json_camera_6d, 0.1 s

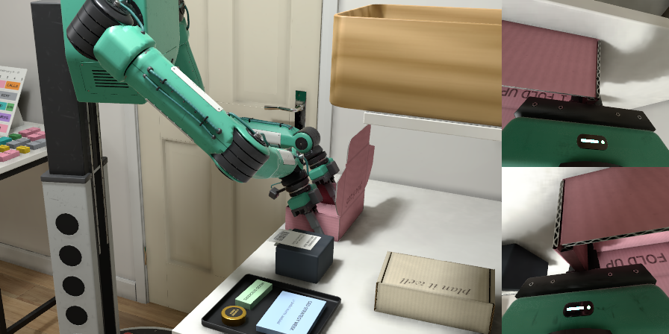R 191 176 1657, 45 89 8, 44 -30 84, 9. L 270 99 1861, 48 87 7, 45 -31 84, 9. Base. Camera 749, 1 -94 -34
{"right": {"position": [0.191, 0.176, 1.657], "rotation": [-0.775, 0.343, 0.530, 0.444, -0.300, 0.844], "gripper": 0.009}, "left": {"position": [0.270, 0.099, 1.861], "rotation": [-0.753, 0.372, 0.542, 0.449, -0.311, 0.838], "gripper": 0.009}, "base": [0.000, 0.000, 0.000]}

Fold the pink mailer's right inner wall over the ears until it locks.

{"right": {"position": [0.196, 0.182, 1.642], "rotation": [-0.771, 0.356, 0.528, 0.443, -0.296, 0.846], "gripper": 0.000}, "left": {"position": [0.275, 0.106, 1.846], "rotation": [-0.751, 0.371, 0.547, 0.455, -0.310, 0.835], "gripper": 0.000}, "base": [0.000, 0.000, 0.001]}
